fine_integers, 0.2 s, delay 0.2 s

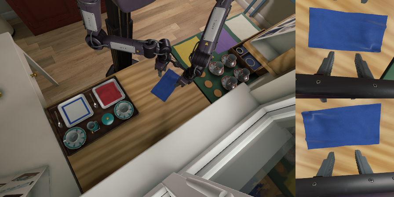R 372 -2 110, 18 6 -98, 28 -96 0, 43. L 486 33 109, -18 -5 -98, -28 96 0, 43. Base. Camera 630 -444 886, -21 30 -93, 62 78 12
37191,-202,10990,-30665,-4323,-2934,4293,48618,3280,10912,4151,-29240,332,4329,0,0,0

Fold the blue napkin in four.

37836,71,8775,-30673,-4299,-2938,4292,48181,3111,8736,4150,-29243,330,4329,-2,-6,0
